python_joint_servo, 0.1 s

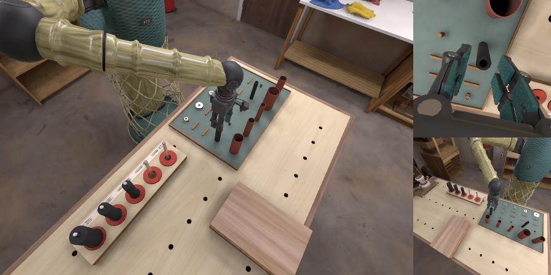R joints 110 26 62 96 -73 -70 -132, 768 -30 1052, 0 0 -100, 26 -97 0, 43. Torso joints 740. Base. Camera 1072 -383 1697, -37 35 -86, 63 78 4
arm.servo_j([1.922, 0.451, 1.081, 1.678, -1.276, -1.221, -2.308])
arm.gripper.move(0.043)
torso.move(0.740)
base.move(0.000, 0.000, 0.000)

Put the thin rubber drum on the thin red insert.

arm.servo_j([1.921, 0.451, 1.080, 1.679, -1.277, -1.220, -2.308])
